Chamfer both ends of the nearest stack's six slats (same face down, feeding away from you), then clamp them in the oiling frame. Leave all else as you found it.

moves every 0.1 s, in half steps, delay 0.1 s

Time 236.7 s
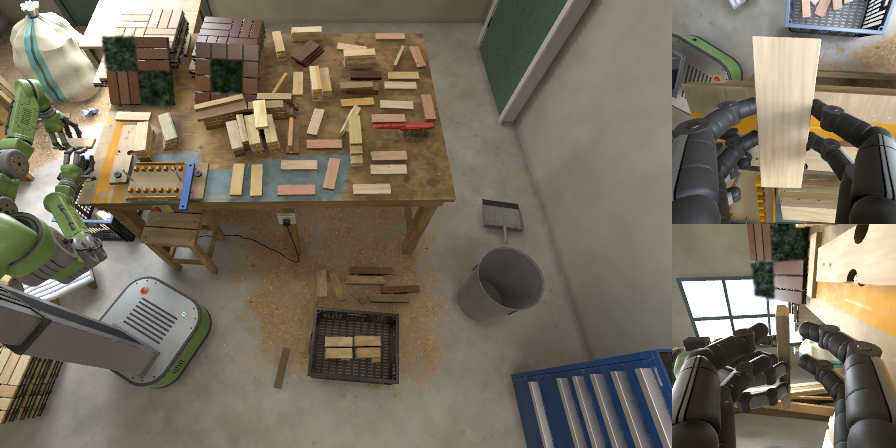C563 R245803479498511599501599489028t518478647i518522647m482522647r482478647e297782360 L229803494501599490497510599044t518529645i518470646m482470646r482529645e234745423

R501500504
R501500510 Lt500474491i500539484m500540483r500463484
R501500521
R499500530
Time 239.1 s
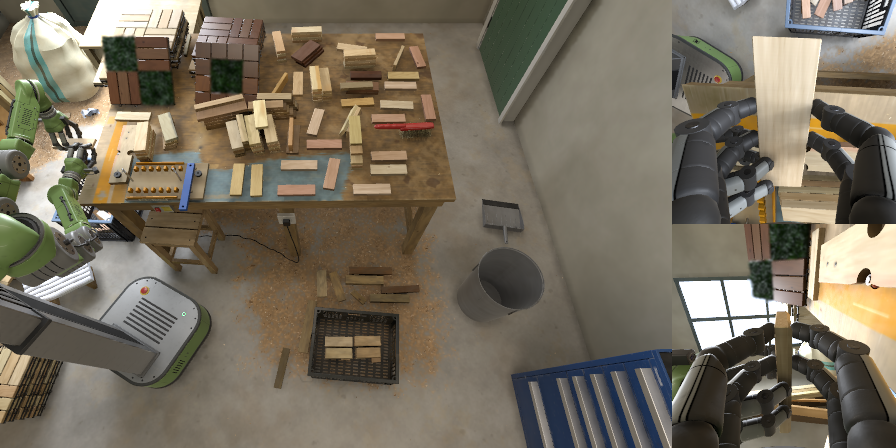C563 R245804488498511599501599489009t518487646i518513646m482512647r482487646e293778367 L229803494500599490498510599047t518531646i518468647m482468646r482531646e234746423

Lt500502500i500499500m500499500r500501500
Lt500506500i500495500m500495500r500506500
R501496497 Lt500507500i500493500m500493500r500507500
Lm500495500
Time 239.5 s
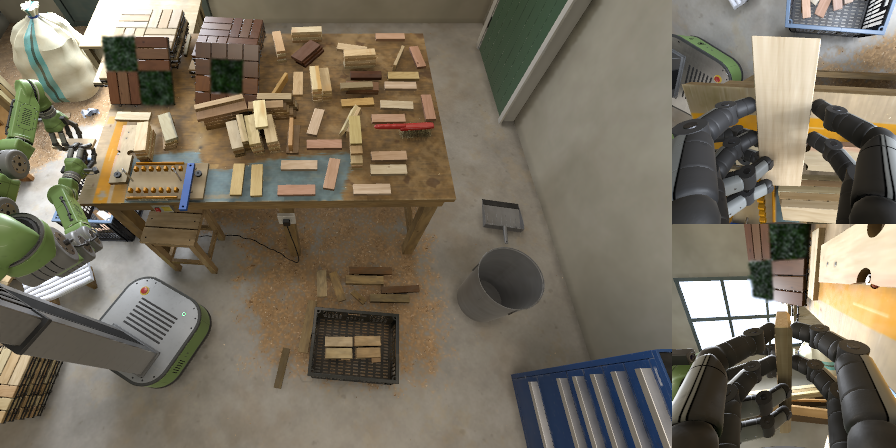C563 R245804488498511599501599489009t518487646i518513646m482512647r482487646e293778367 L229803494501599490497510599052t518534646i518466647m482466646r482533646e234746423

Li500497500
Lt500501501
Lr500501501
L499494498
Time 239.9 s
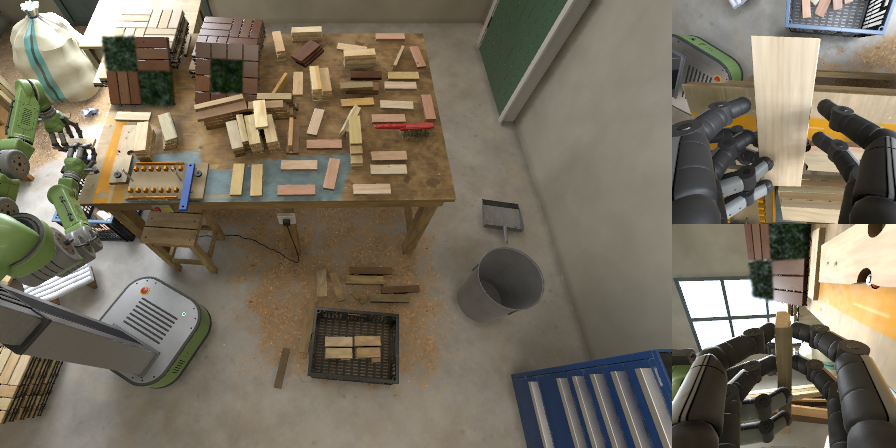C563 R245804488497511599501599489009t518487646i518513646m482512647r482487646e293778367 L229803494501599490497510599063t518539646i518461647m482461646r482538646e234746423

R508496493498500501500 L500478500
R520492489494502502500 L499462504
R543486477485502505500 L501460516
R565478466474504511500 L501466527
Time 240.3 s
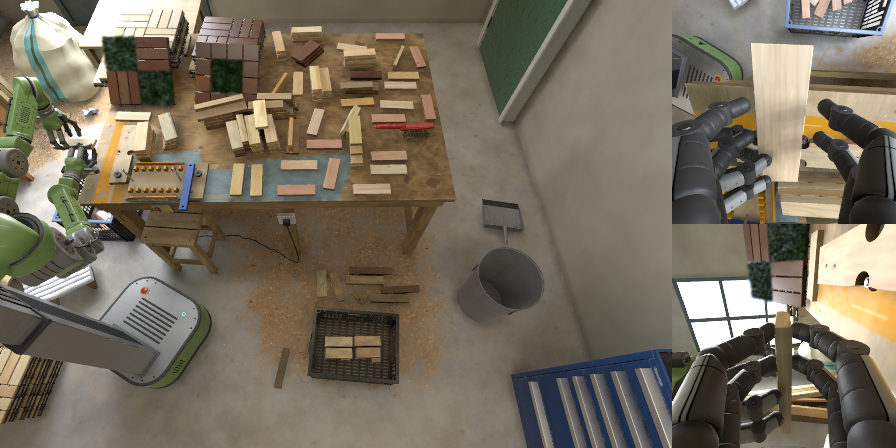C563 R248803487498514599500599486009t518487646i518513646m482512647r482487646e297781364 L229798495501599490497510599063t518539647i518461647m482461646r482539647e234742425

R580474455466504513500e531518473 L502480525e498494532
R586470453463506514500e548516461 L501488515
R584470449458510520500
R578472449454520528500 L499498498
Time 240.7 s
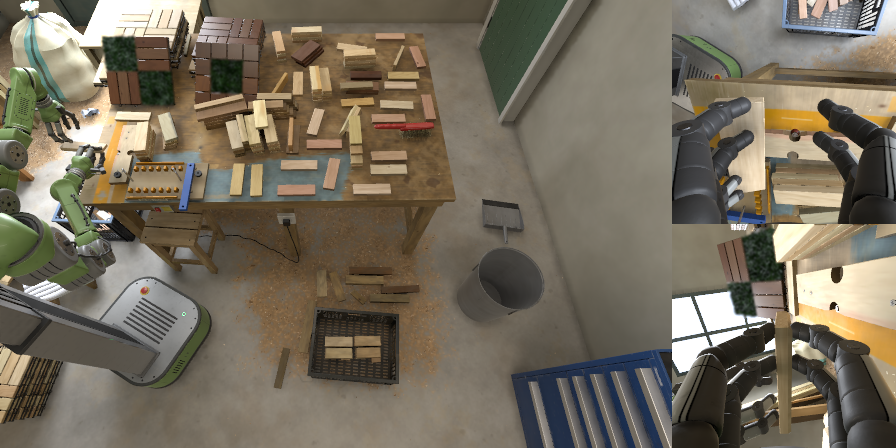C563 R264799478499538593490592462009t518487646i518513646m482512647r482487646e307785355 L229795500501599489497511599063t518539647i518461647m482461646r482539647e233741430

R567470448451532537500 L501498497
R561472448448542547500 L506500500500504500500
R557476448447550551500 L525502505503518501500
R555480450449558548500 L547506510503532501500
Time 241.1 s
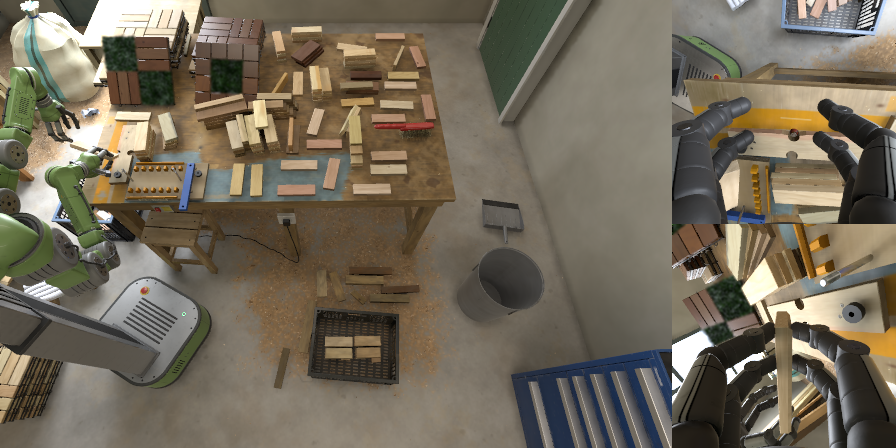C563 R276795469502564577461571442009t518487646i518513646m482512647r482487646e309782357 L229795500501599489498511599063t518539647i518461647m482461646r482539647e234741430

R555486450449564544500 L575512517504550499500
R556490452449566538500 L594516524506564498500
R557496456452564533500 L603518525506572498500e548516518
R562500463457558529500e507478529 L606518526506574498500e549510522
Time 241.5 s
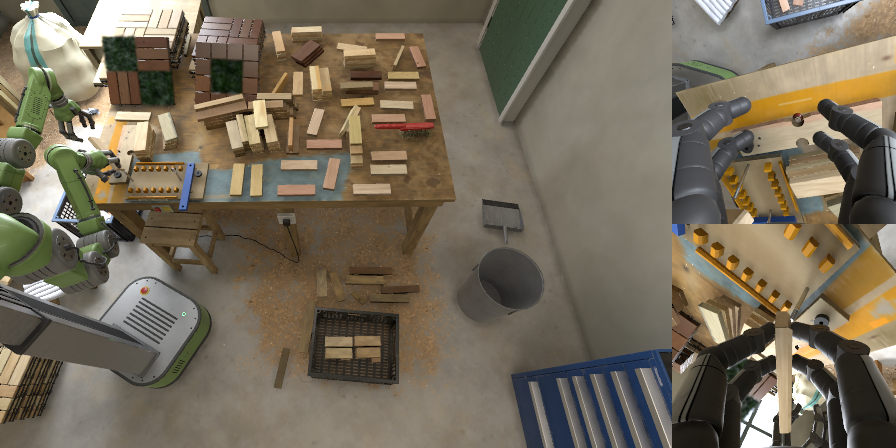C563 R287793458504588548421532448009t518487646i518513646m482512647r482487646e309776365 L243798504498600492531509595063t518539647i518461647m482461646r482539647e240741432

R572510474465550522500 L606518526505574496500
R582516486471540516500 L606518526504574494500
R589520496475530508500 L606518526506574494500e549502528
R592524499478524503500 L606518526506572494500e550500530
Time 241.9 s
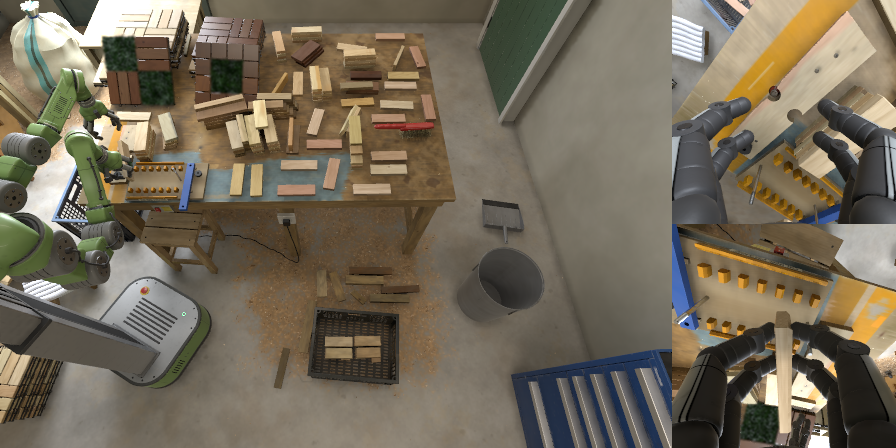C563 R301795452501597523404507474009t519487646i518513646m482512647r482487646e315772371 L264802511496600496575505566063t518539647i518461647m482461646r482539647e250741437

R594526503479522501500 L594516524504566494500e546492531
R592526504482520502500e537472522 L581512522503558495500e542490531
R583522502484518503500e534474520 L557510513503542495500
R571518500486516502500e532480519 L536502507503526495500
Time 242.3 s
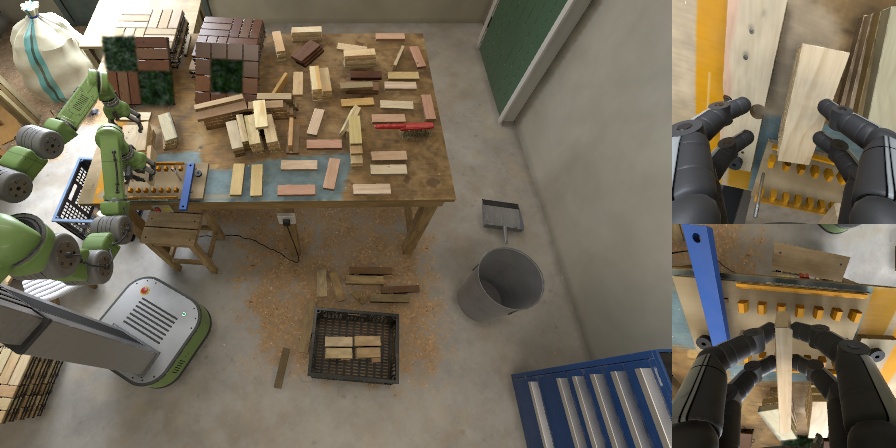C563 R322801453501600506400501490009t519487646i518513646m482512647r482487646e324766377 L286806517499600499598502521063t518539647i518461647m482461646r482539647e261740444

R550514498490510501500e523490518 L515500499
R531506498496506499500 L504496499
R514502498 L499500496500500500500
hold
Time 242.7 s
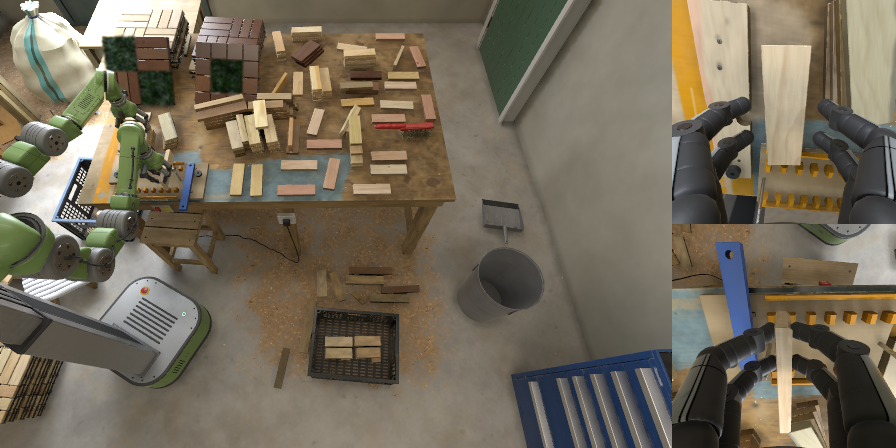C563 R331804453500600500400500497009t519487646i518513646m482512647r482487646e327765379 L289807518500600500599500513063t518539647i518461647m482461646r482539647e262739445

R501498497
R501498497
hold
hold
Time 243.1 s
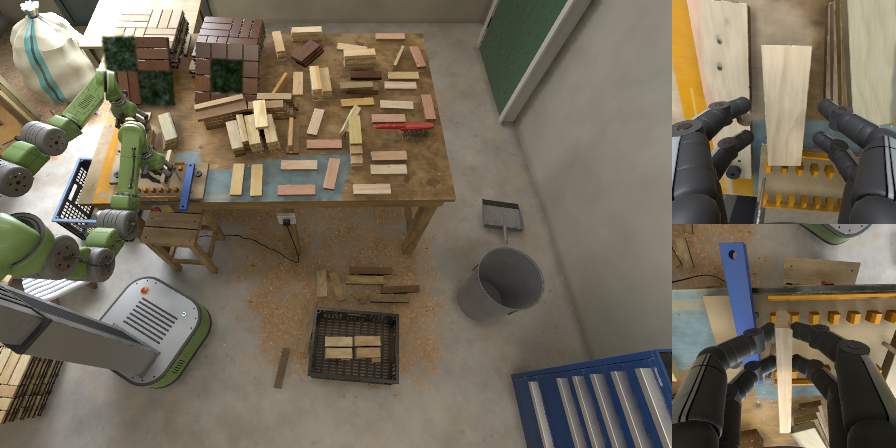C563 R332804453500600500400500497009t519487646i518513646m482512647r482487646e327765379 L289807518500600499599500513063t518539647i518461647m482461646r482539647e262739445

L501496496
R497496497
hold
hold
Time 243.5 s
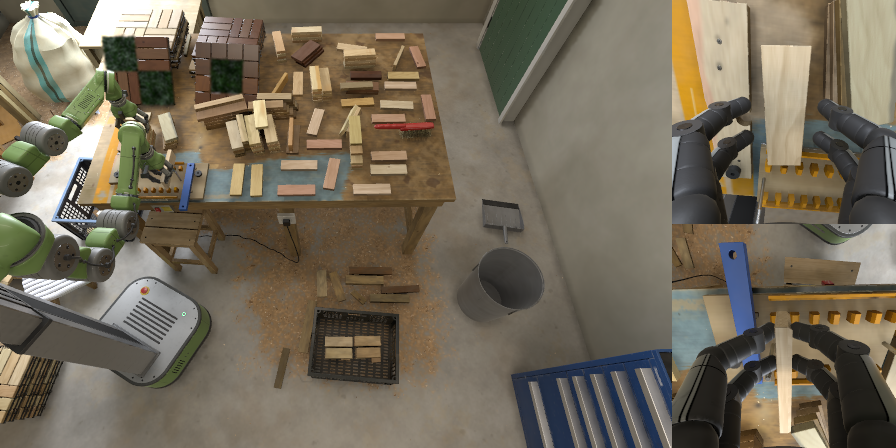C563 R332804453500600500400500497009t519487646i518513646m482512647r482487646e327765379 L289806518500600500599500513063t518539647i518461647m482461646r482539647e262739445

R501498497
hold
hold
hold
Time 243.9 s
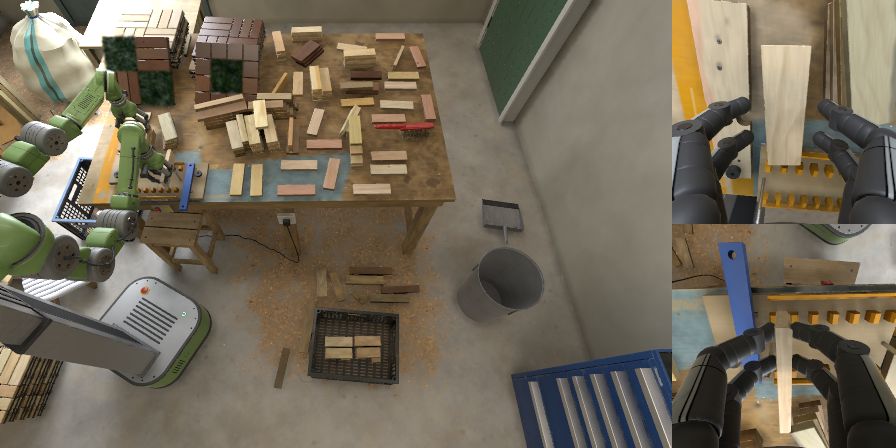C563 R331804453500600500400500497009t519487646i518513646m482512647r482487646e327765379 L289807518500600499599500513063t518539647i518461647m482461646r482539647e262739445

hold
hold
hold
hold
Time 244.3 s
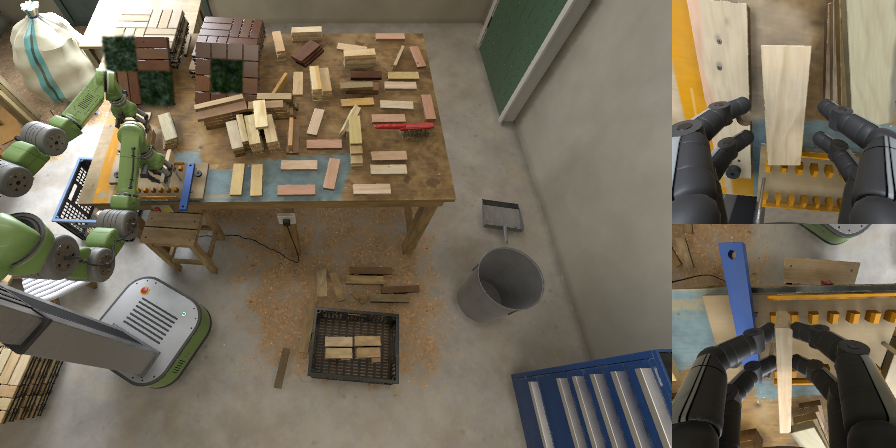C563 R331804453500600500400500497009t519487646i518513646m482512647r482487646e327765379 L289806518500600500599500513063t518539647i518461647m482461646r482539647e262739445

hold
hold
hold
hold
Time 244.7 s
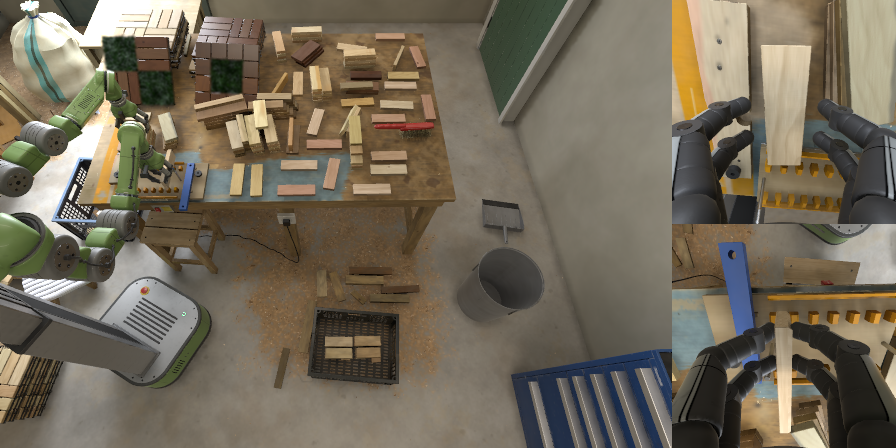C563 R331804453500600500400500497009t519487646i518513646m482512647r482487646e327765379 L289806518500600499599500513063t518539647i518461647m482461646r482539647e262739445

hold
hold
hold
hold
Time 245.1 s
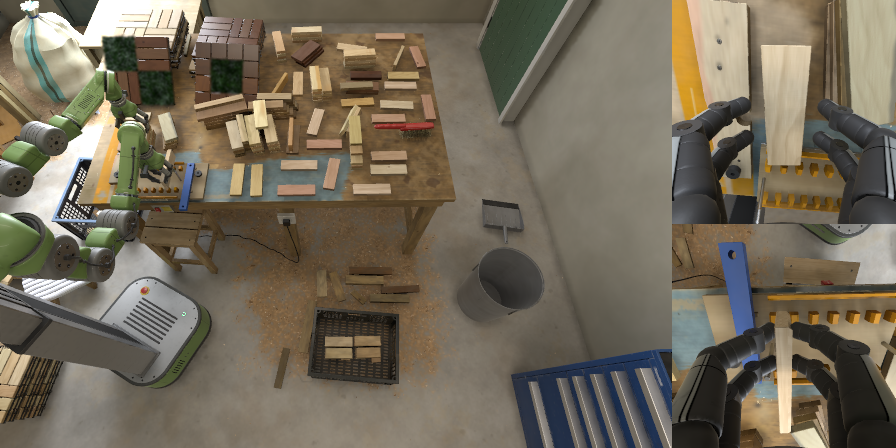C563 R331804453500600500400500497009t519487646i518513646m482512647r482487646e327765379 L289806518500600499599500513063t518539647i518461647m482461646r482539647e262739445

hold
hold
hold
hold
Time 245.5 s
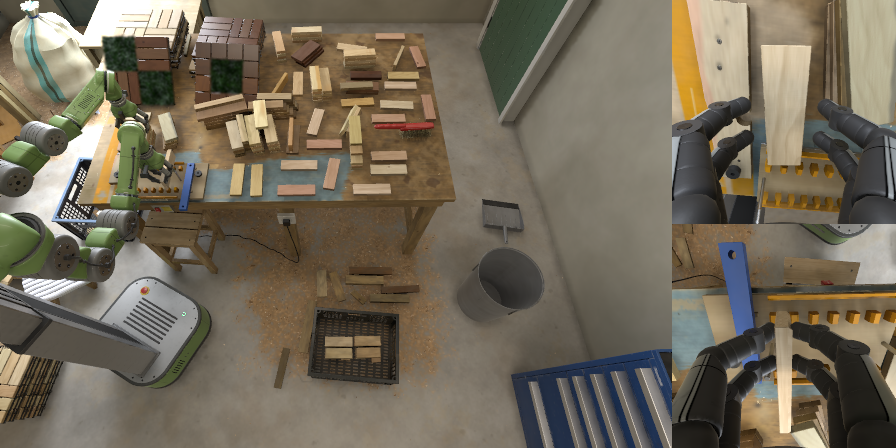C563 R331804453500600500400500497009t519487646i518513646m482512647r482487646e327765379 L289806518500600499599500513063t518539647i518461647m482461646r482539647e262739445

hold
hold
hold
hold
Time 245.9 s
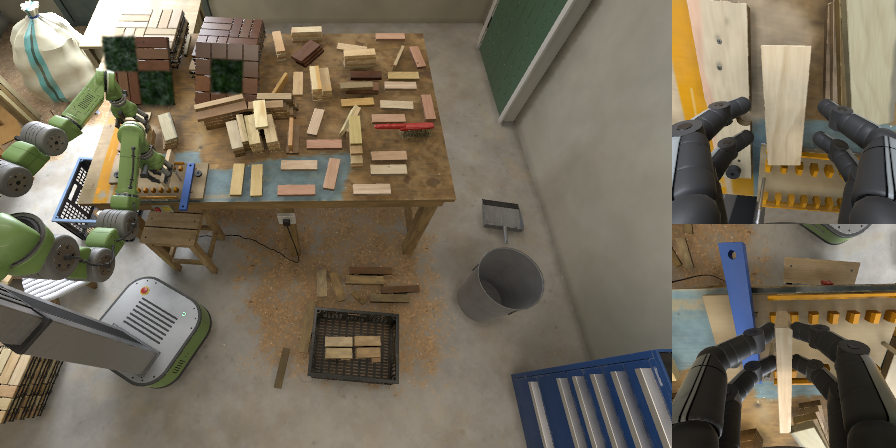C563 R331804453500600500400500497009t519487646i518513646m482512647r482487646e327765379 L289806518500600499599500513063t518539647i518461647m482461646r482539647e262739445

hold
R501504496 L499502492
R501510496501500502500 L501508485
R501520496 L503518478500498500500
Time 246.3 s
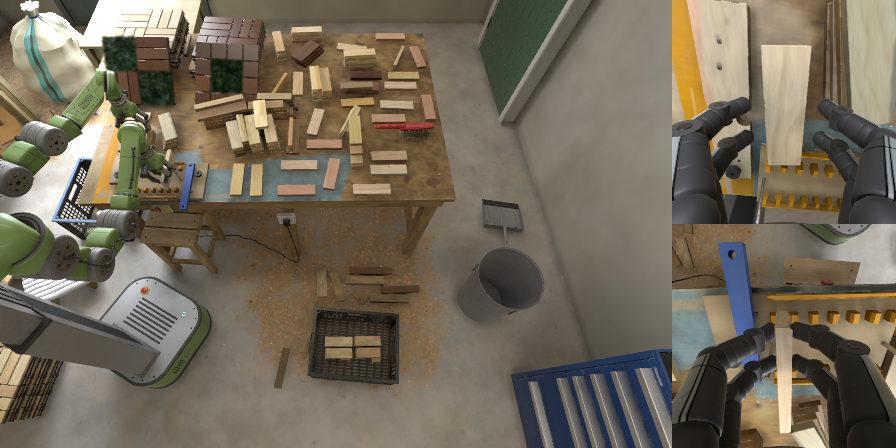C563 R332804453500600500400500497009t519487646i518513646m482512647r482487646e327765379 L289807518500600500599500513063t518539647i518461647m482461646r482539647e262739445

R501528496503500501500 L505526475
R500534494503498501500 L505532477
R502534493 L503530484
R503530495503500501500 L501520491502498499500
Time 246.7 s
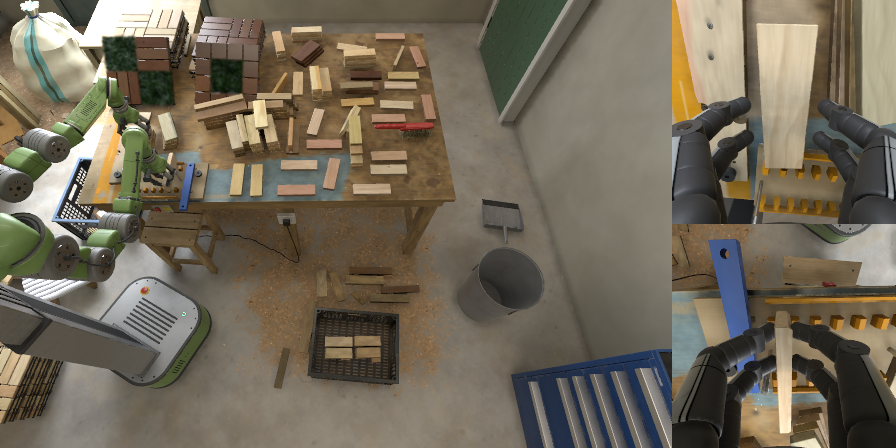C563 R331810452499600501400499497009t519487646i518513646m482512647r482487646e327769378 L290812514500600499599500514063t518539647i518461647m482461646r482539647e262744442

R501526497 L499512496t500497500i500503500m500503500r500497500
R499522498 Lt500491500i500508500m500508500r500492500
R499520498 Lt500488500i500512500m500512500r500488500
R501516497 Lt500497499i500505499m500505499r500495499
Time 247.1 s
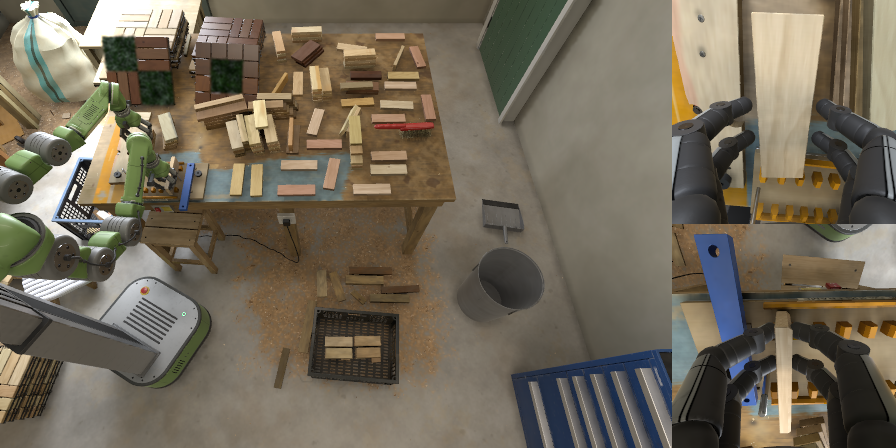C563 R332817452498600501400498497009t519487646i518513646m482512647r482487646e327772376 L290815513500600500599500515053t518534647i518465647m482465647r482535647e262747441

R501510497 Lt500489497i500517496m500517496r500483496
L501496496t500478492i500531489m500531489r500469489
L498490494t500471490i500539484m500539484r500460483
L493474492500494500500t500472490
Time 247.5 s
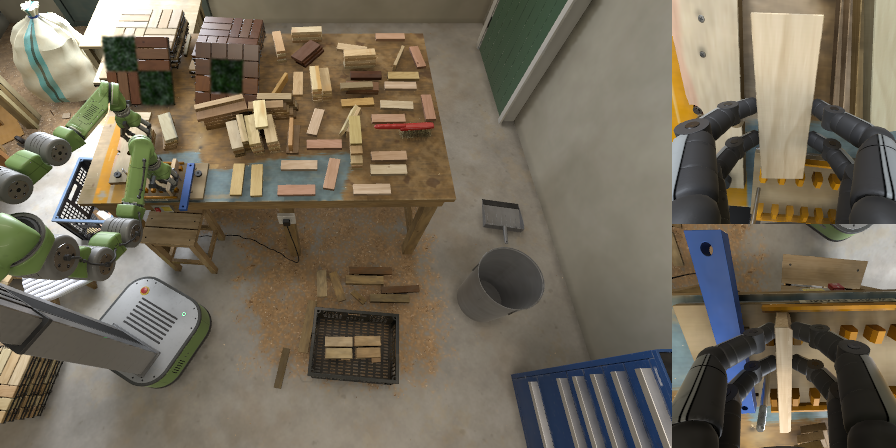C563 R332819452498600501400498497009t519487646i518513646m482512647r482487646e327773376 L290815513500600500599500515044t518530646i518470646m482470646r482530646e262747440

L482460489500486500500
L460460481500468500500
L438472470500450500500
L415484460498434501500
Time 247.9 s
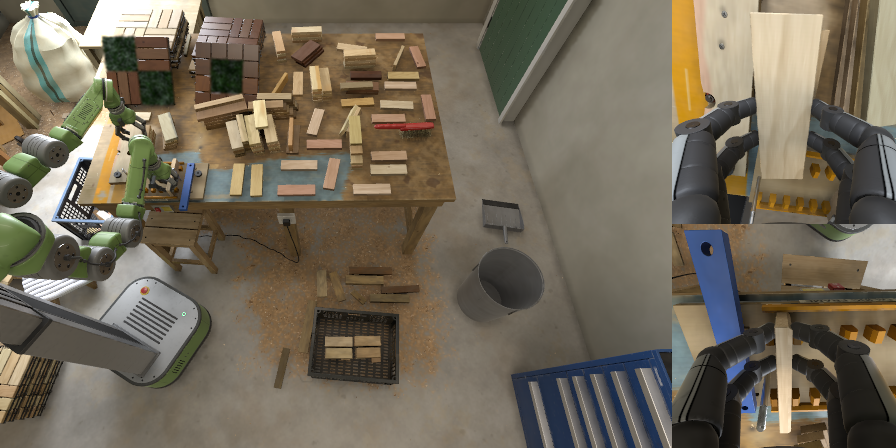C563 R332819452498600501400498497009t518487646i518513646m482512647r482487646e327773376 L286809511501600500597499526044t518529646i518470646m482470646r482529646e259747438

L403492456498424501500
L399498455499418503500
L401500455499418503500
Rt500527485i500463476m500462476r500537476 L401500455498418501500
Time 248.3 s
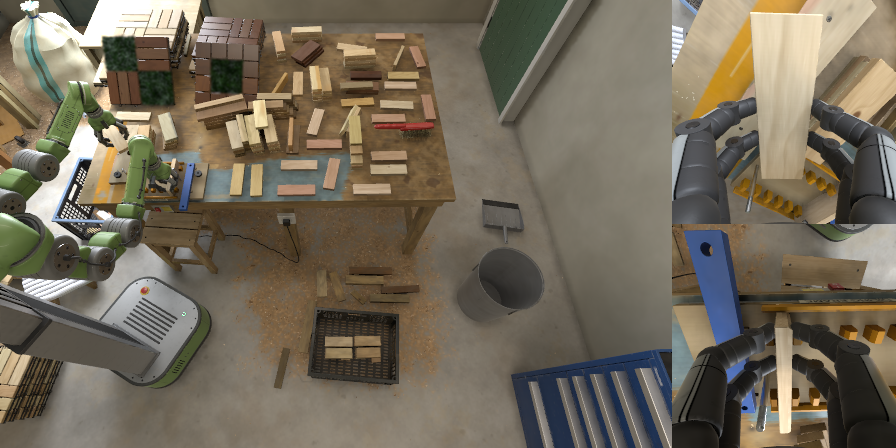C563 R332819452498600501400498497009t519487646i518513646m482512647r482487646e327773376 L265807502500600501566499575044t518529646i518470646m482470646r482529646e247757425

L401500455498420501500
L404504458498424501500
L411510460498430501500
L431524468499444503500
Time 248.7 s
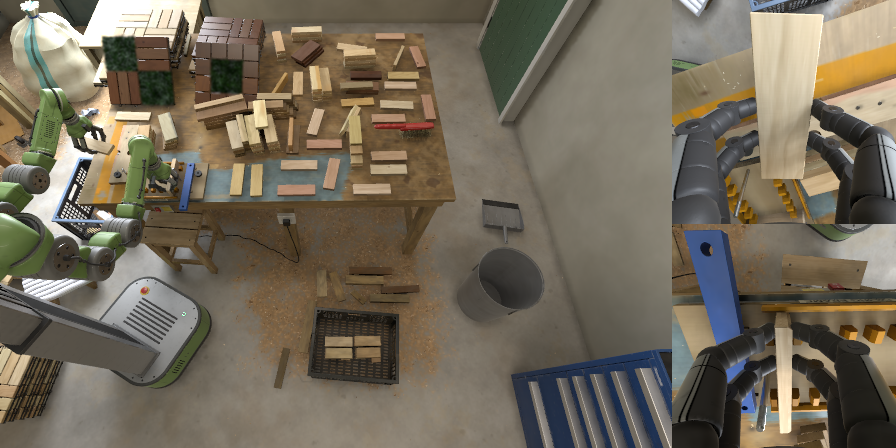C563 R332819452498600501400498497009t519487646i518513646m482512647r482487646e327773376 L245808493501600501517499599044t518529646i518470646m482470646r482529646e239763417

L453540478499460503500
L477558487499478503500
L494570494
L503572497
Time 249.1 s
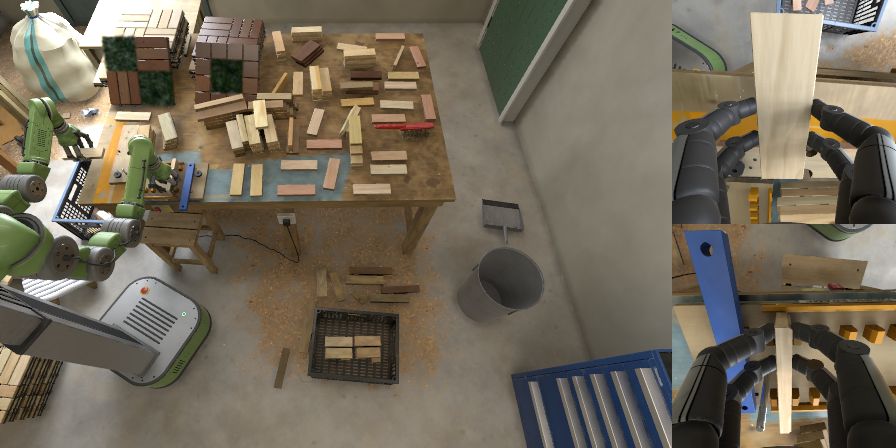C563 R332819452498600502400498497009t519487646i518513646m482512647r482487646e327773376 L236816490500600500492500600044t518529646i518470646m482470646r482529646e237768414

L508566498500500500500
L512548498
L516530499
L516514499
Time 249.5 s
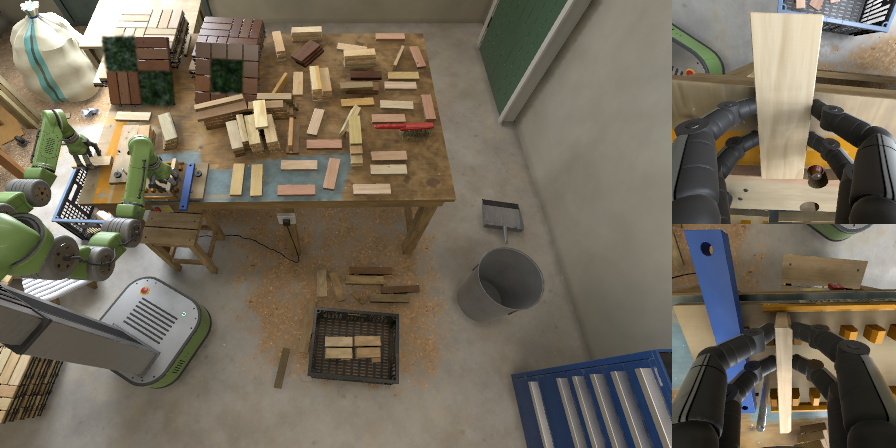C563 R332819452498600501400499497009t519487646i518513646m482512647r482487646e327773376 L238830490500600499491501600044t518529646i518470646m482470646r482529646e237773413

L516502497
L509498497
hold
hold
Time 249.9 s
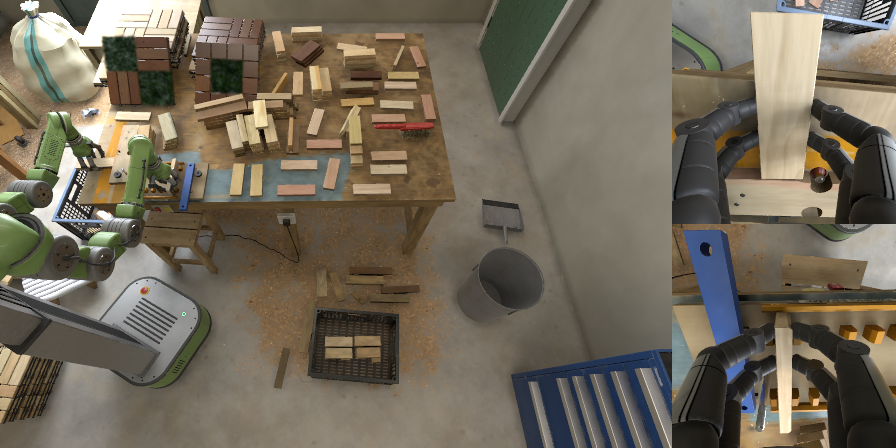C563 R331819452499600502400499496009t519487646i518513646m482512647r482487646e327773376 L239832490500600500491500600044t519529646i518470646m482470646r482529646e238773413

hold
hold
hold
R503500497
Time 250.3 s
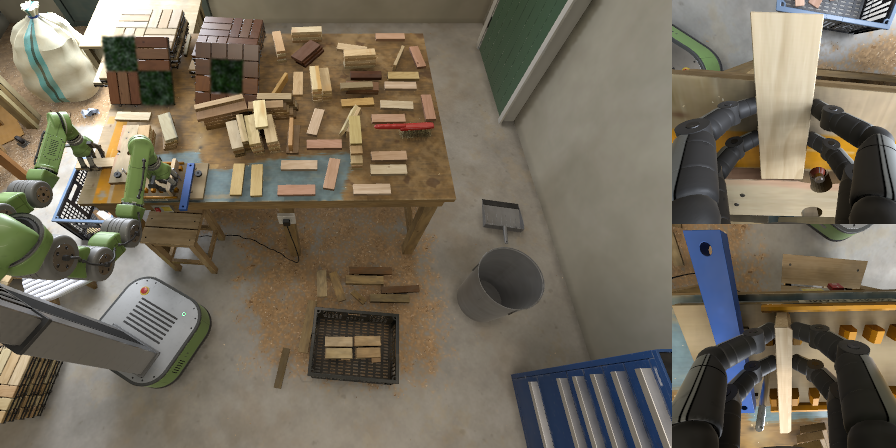C563 R331819452499600501400499497009t519487646i518513646m482512647r482487646e327773376 L239832490499600500492500600044t519529646i518470646m482470646r482529646e238774413

hold
hold
hold
Rt500522489i500469482m500468482r500531482 L506498498
